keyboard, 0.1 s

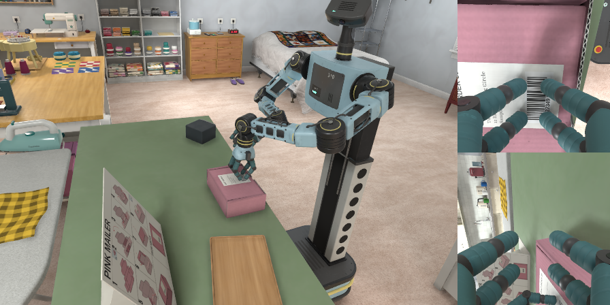R 57 654 1253, -86 38 -34, 35 93 14, 28, tips 19 -22 131, 19 22 131, -19 22 131, -19 -22 131. L 77 709 1088, -3 100 -1, 93 4 37, 12, tips 18 14 131, 19 -14 131, -19 -14 131, -19 14 131. Base. Camera 1655, 2 49 87, 100 -4 0

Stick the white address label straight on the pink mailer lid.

L> r4
